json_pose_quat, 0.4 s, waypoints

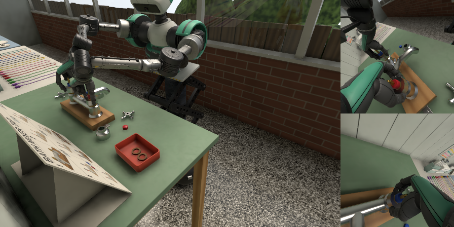R 617 -91 959, 0 0 -100, 75 -66 0, 38, tips 14 19 124, 24 71 125, 6 72 125, -10 42 56, -22 42 52. L 618 88 959, 0 0 -100, 19 98 0, 38, tips 15 -18 124, 24 -72 125, 6 -71 125, -10 -41 57, -22 -41 51. Base. Camera 942 839 1380, -61 -56 -56, -66 75 -4
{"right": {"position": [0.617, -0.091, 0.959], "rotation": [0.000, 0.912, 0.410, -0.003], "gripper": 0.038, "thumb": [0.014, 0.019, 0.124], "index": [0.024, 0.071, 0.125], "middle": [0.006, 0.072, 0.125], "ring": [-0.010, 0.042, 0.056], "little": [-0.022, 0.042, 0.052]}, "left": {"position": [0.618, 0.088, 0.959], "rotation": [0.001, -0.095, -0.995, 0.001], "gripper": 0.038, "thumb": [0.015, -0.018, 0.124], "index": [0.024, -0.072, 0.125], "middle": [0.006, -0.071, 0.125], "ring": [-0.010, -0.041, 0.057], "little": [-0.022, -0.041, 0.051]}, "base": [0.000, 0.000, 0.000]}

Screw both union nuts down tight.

{"right": {"position": [0.617, -0.091, 0.960], "rotation": [0.002, 0.934, 0.358, -0.007], "gripper": 0.024, "thumb": [0.018, 0.036, 0.121], "index": [0.023, 0.063, 0.124], "middle": [0.006, 0.064, 0.123], "ring": [-0.010, 0.041, 0.057], "little": [-0.021, 0.041, 0.052]}, "left": {"position": [0.617, 0.087, 0.959], "rotation": [-0.001, -0.153, -0.988, 0.000], "gripper": 0.023, "thumb": [0.015, -0.036, 0.121], "index": [0.023, -0.062, 0.123], "middle": [0.006, -0.064, 0.123], "ring": [-0.010, -0.042, 0.056], "little": [-0.021, -0.041, 0.051]}}
